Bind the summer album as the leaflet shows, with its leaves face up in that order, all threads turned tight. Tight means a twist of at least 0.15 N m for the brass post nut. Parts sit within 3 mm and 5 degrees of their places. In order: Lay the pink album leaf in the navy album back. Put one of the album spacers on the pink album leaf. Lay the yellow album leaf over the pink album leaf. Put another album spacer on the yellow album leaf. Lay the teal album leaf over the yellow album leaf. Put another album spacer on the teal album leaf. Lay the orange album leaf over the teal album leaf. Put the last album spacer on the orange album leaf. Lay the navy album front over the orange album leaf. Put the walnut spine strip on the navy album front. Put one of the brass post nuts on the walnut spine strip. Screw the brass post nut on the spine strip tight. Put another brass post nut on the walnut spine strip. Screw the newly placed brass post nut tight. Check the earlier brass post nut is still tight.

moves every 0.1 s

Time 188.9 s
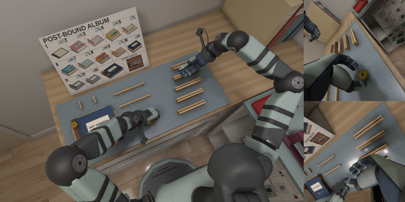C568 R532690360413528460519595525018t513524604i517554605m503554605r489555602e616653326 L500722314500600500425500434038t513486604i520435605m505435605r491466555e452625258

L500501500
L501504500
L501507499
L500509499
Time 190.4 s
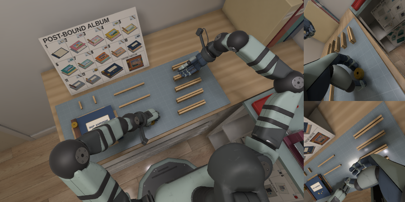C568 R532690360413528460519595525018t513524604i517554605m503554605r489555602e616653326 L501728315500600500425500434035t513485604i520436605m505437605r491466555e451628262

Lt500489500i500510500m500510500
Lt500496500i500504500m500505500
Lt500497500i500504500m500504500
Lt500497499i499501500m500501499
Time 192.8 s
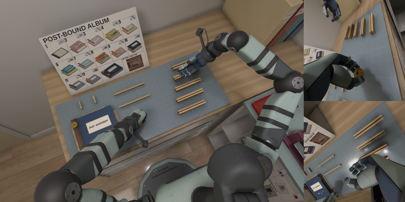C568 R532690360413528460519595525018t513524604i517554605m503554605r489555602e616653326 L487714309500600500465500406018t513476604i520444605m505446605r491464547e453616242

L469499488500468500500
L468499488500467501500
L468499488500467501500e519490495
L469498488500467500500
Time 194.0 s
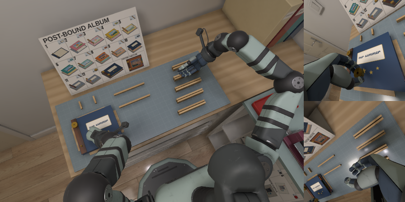C568 R532690360413528460519595525018t513524604i517554605m503554605r489555602e616653326 L446713294500600500591500459018t513476604i520444605m505446605r491464547e471610243

L469499487500468500500
L469499487500468500500
L470500488500469500500
L473501489500471500500
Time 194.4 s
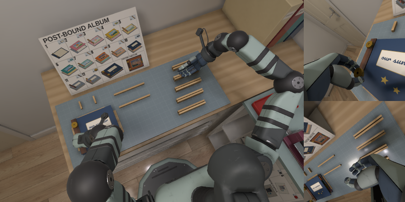C568 R532690360413528460519595525018t513524604i517554605m503554605r489555602e616653326 L432713288500600500600500507018t513476604i520444605m505446605r491464547e470612248

L479503491500478500500
L486506494500485501500
L493506496500493501500
L498505497500498500500
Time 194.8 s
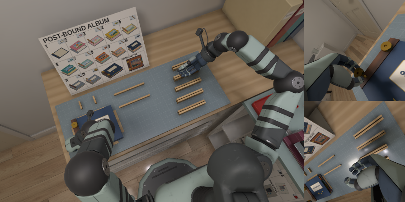C568 R532690360413528460519595525018t513524604i517554605m503554605r489555602e616653326 L426715286500600500595500531018t513476604i520444605m505446605r491464547e467615253

L500503499
hold
hold
hold
L500500498
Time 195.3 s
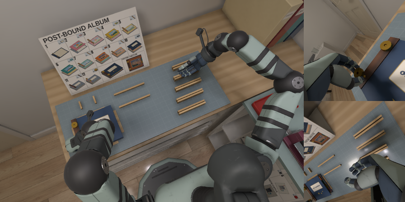C568 R532690360413528460519595525018t513524604i517554605m503554605r489555602e616653326 L426716286500600500595500532018t513476604i520444605m505446605r491464547e466616254

L501502497
L501503497
L501503498
L500503498
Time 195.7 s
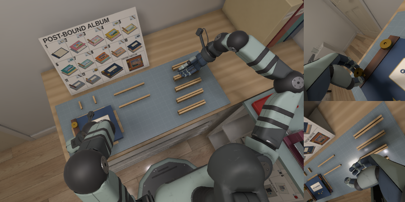C568 R532690360413528460519595525018t513524604i517554605m503554605r489555602e616653326 L426718285500600500595500531018t513476604i520444605m505446605r491464547e466616254

L500504498
L500503498
L500503499
Lt501485495i499509497m500506498r500499499
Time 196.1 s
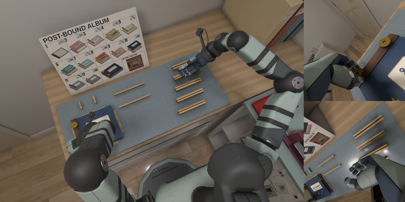C568 R532690360413528460519595525018t513524604i517554605m503554605r489555602e616653326 L426719285500600500595500531018t513476604i520444605m505446605r491464547e465617255

hold
hold
L500501499
L500503499
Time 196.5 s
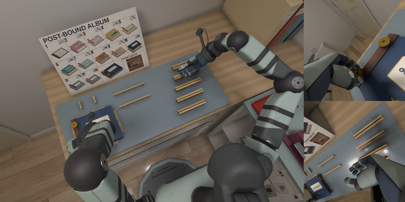C568 R532690360413528460519595525018t513524604i517554605m503554605r489555602e616653326 L426719285500600500595500531018t512476604i520445605m505446605r491464546e465617256

L500503499500504500500
L500501498500511500500
L499501498500528500500
L499501498500545500500e479492468
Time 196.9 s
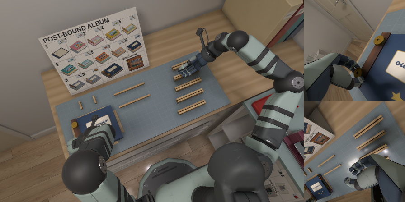C568 R532690360413528460519595525018t513524604i517554605m503554605r489555602e616653326 L426720285500600500599500510018t513476604i520445605m505446605r491464546e464616252

L499501498500549499500
L499501498500547499500
L500500499501541500500
L500501499501532500500
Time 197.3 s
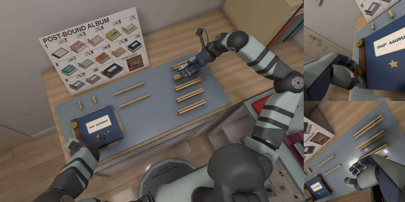C568 R532690360413528460519595525018t513524604i517554605m503554605r489555602e616653326 L426720285500600500583500444018t513476604i520445605m505446605r491464546e450615231

L501501499500527499500e483507470
L501501499499525499500e510493494
L501501499499529500500e516491505
L501501499500539500500e503499500
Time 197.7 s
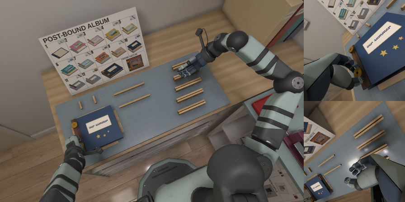C568 R532690360413528460519595525018t513524604i517554605m503554605r489555602e615653326 L426720285500600500553500415018t513476604i520445605m505446605r491464546e450615224

L501501499501547499500e492505504
L500500499501551499500e491507520
L500500499500549499500e492509533
L500500499500530500500
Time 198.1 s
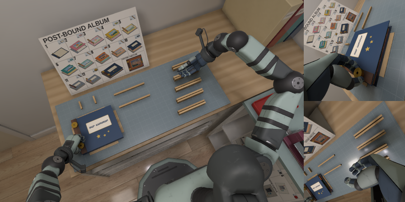C568 R531690360413528460519595525018t513524604i517554605m503554605r489555602e616653326 L426720285500600501483501401018t513476604i520445605m505446605r491464546e447617231

L501500499500510500500
L501500498
hold
L500500499499505500500
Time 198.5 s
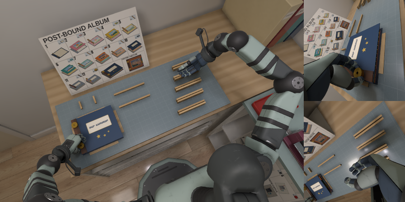C568 R532690360413528460519595525018t513524604i517554605m503554605r489555602e616653326 L426720285500600501475501403018t513476604i520445605m505446605r491464546e446618232

L500500500499525500500
L499500500500545500500
L499500500500553500500
L499500500500554500500
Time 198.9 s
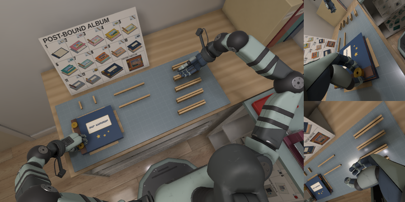C568 R532690360413528460519595525018t513524604i517554605m503554605r489555602e616653326 L425720285500600500434500425018t513476604i520445605m505446605r491464546e440624237

L500500499500554500500
L500500499500554500500
L500500499500554500500
L500500499500554500500
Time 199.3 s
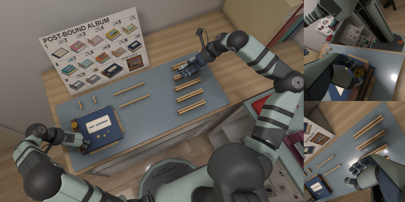C568 R532690360413528460519595525018t513524604i517554605m503554605r489555602e616653326 L426720286500600501400500509018t513475604i520444605m505446605r491464546e438632251

L500500498500554500500
L500500499500548500500
L500500499499528501500
L500500498500509501500
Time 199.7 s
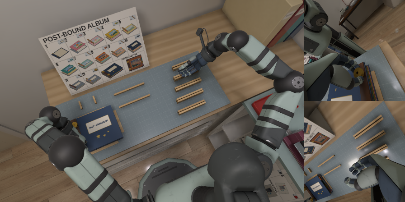C568 R532690360413528460519595525018t513524604i517554605m503554605r489555602e616653326 L426720286500600500427500568018t512475604i520444605m505445605r491464546e447636267

hold
hold
L499500499500495500500t502490497i499506498m500505498
L499499499500488500500t501497500i500502500m500502500
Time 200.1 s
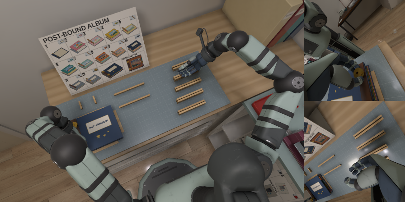C568 R532690360413528460519595525018t513524604i517554605m503554605r489555602e616653326 L426720286500600500426500568018t512475604i521444605m505445605r491464546e447636266

L499499499500472501500t500501500i500499500m500499500
L499500499500455501500
L499500498501447500500t501501500
L500499498500445500500t501501500i500499500m500499500
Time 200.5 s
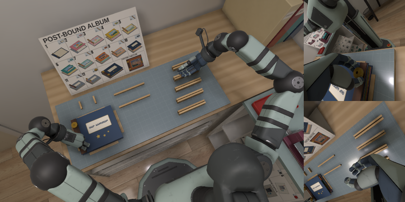C568 R531690360413528460519595525018t513524604i517554605m503554605r489555602e616653326 L425720286500600500401500514022t512477604i521443605m505443606r491464546e438633253

L501499499500445500500t501503500i500497500m500498500
L501499499500446500500t500503500m500499499
L501500499500447500500m500498499r500500501
L501500499501447501500t500502500i499500500m500498500r500501504
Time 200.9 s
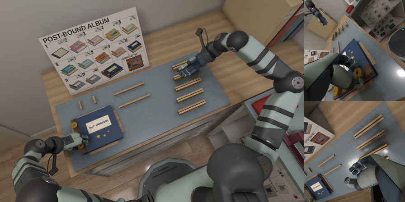C568 R532690360413528460519595525018t513524604i517554605m503554605r489555602e616653326 L425720285500600500417500444026t512479604i521440605m505441605r491464546e439625239

L501499499500446501500r500503505
L501499498500446500500t500502500r500502506e526480496
L501500499500447501500r500501505e537482519
L501500500500447501500r500500504e548486539
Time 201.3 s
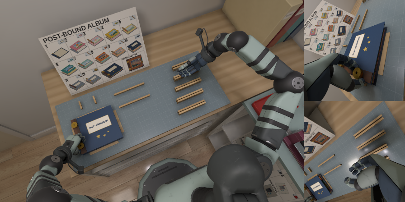C568 R531689360413528460519595525018t513524604i517554605m503554605r489555602e616653326 L426721285500600499495499400029t512481604i520440605m505440605r491466553e452616237

L501499500500449501500i500499500e553491543
L501499500500452501500
L500500499501454500500
L500500498501455500500e554508530
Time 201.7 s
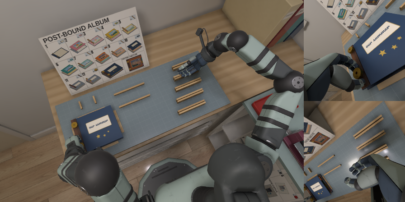C568 R532690360413528460519595525018t513524604i517554605m503554605r489555602e616653326 L426720285500600500564500424029t512482604i520439605m505440605r491466555e476614255

L500500499500456500500e545507518
L500499499500455500500e530506511
L499499499500452501500e513505507
L499499500500449501500e493504506
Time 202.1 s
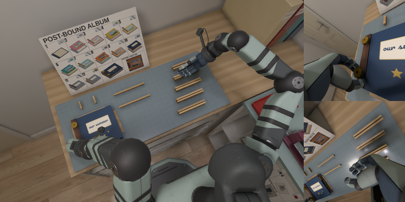C568 R532690360413528460519595525018t513524604i517554605m503554605r489555602e616653326 L426720285500600500598500482029t512482604i520439605m505440605r491466555e489616261

L500499501501449501500e476504506
L500500500501466500500
Le490503503
L500499498500498500500
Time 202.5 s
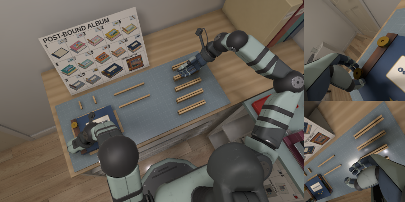C568 R532690360413528460519595525018t513524604i517554605m503554605r489555602e616653326 L426721285500600500595500531029t512482604i520439605m505440605r491466555e482617262

hold
Lm500501500
Lt500496500i500504500m500505500
hold
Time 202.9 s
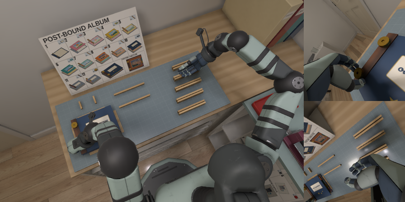C568 R532690360413528460519595525018t513524604i517554605m503554605r489555602e616653326 L426720285500600500595500532028t512481604i520440605m505441605r491466555e482617262

L500500499500501500500i500504500m500505500
L500500498500502500500t500497501i500504501m500504500
L500500499500504500500m500501500
L500500499500508500500t500497500i500499500
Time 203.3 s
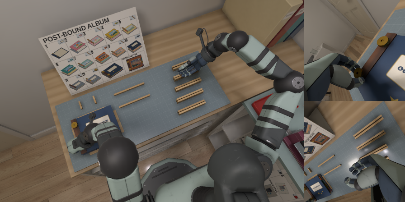C568 R532690360413528460519595525018t513524604i517554605m503554605r489555602e616653326 L426720285500600500596500529021t512478604i520444606m505445606r491466555e482617262

L500500499500525499500t501496499i500503499m500503499
L499500499500543499500t501491497i499506498m500506498r500500498
L499500498500549500500t501487496i499510498m500509497
L500500498500547500500t501485495i499510497r500500497
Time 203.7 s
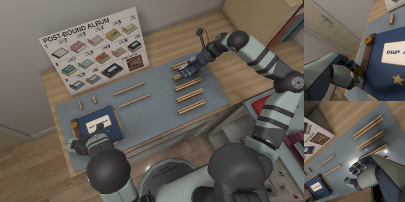C568 R532690360413528460519595525018t513524604i517554605m503554605r489555602e616653326 L426720285500600500597500475018t513476604i520444606m505446605r491466554e477613253

L500500499500546499500m500508497
L500500499500545499500t500488496i498508497m500506497r500500498e458499460
L500500499500544500500t500490497i498506498m500505498r500500498e471503474
L500500499500546500500t500489497i498507498r500500498e476507488
